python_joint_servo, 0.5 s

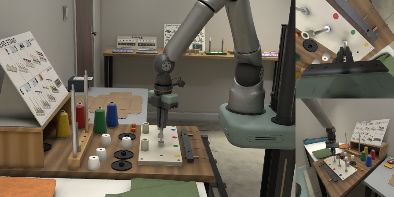R joints -54 25 -29 124 21 35 146, 395 202 903, 0 0 -100, -70 71 0, 7. Torso joints 518. Camera 442 1478 1353, 1 -96 -27, -100 -1 2
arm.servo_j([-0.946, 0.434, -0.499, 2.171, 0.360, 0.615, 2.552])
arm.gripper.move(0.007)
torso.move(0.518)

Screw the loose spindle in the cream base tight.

arm.servo_j([-1.059, 0.464, -0.635, 2.169, 0.464, 0.640, 2.858])
arm.gripper.move(0.022)
